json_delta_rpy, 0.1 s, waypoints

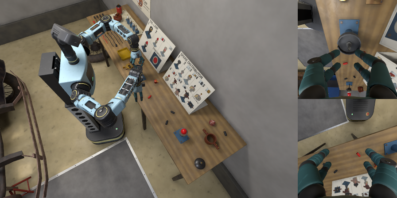R 423 -201 221, 0 0 -100, 0 100 0, 84, tips 19 -50 131, 19 50 131, -19 50 131, -19 -50 131. L 472 103 178, 6 -25 -97, 95 31 -2, 33, tips 19 25 131, 19 -25 131, -19 -25 131, -19 25 131. Base. Camera 382 -799 1219, 10 48 -87, 98 -19 0

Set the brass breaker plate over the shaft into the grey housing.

{"right": {"position": {"x": -0.4, "y": -0.1, "z": 0.2}, "rotation": {"roll": 0.0, "pitch": -0.1, "yaw": 0.0}, "thumb": {"thumb_x": 0.0, "thumb_y": -0.1, "thumb_z": -0.4}, "index": {"index_x": 0.0, "index_y": 0.3, "index_z": -0.3}, "middle": {"middle_x": 0.0, "middle_y": 0.3, "middle_z": -0.3}, "ring": {"ring_x": 0.0, "ring_y": -0.3, "ring_z": -0.3}}, "left": {"position": {"x": -39.9, "y": 39.4, "z": 0.5}, "rotation": {"roll": -0.1, "pitch": 0.2, "yaw": 0.0}, "grip": 0.31, "thumb": {"thumb_x": 0.0, "thumb_y": -0.1, "thumb_z": 0.0}, "index": {"index_x": 0.0, "index_y": -0.6, "index_z": 0.8}, "middle": {"middle_x": 0.0, "middle_y": -0.2, "middle_z": 0.0}, "ring": {"ring_x": 0.0, "ring_y": 0.4, "ring_z": -0.1}}}
